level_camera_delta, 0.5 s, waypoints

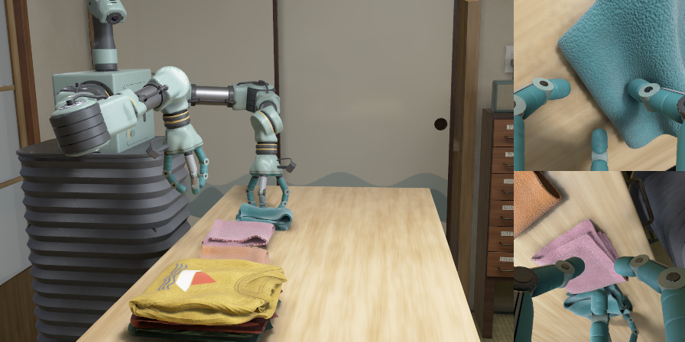R -160 320 1414, 16 98 11, -35 -5 94, 34, tips 0 -25 147, 22 13 147, -22 13 147. L 12 448 1674, -4 98 -19, -19 -19 -96, 64, tips 0 40 147, 34 -20 147, -34 -20 146. Base. Camera 1290, -1 20 98, 100 3 0

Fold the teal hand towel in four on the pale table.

R500500500500500500501t500500500i501500501m500500500 L499505499500500500497t500498499i497502499m502501499 B500500500
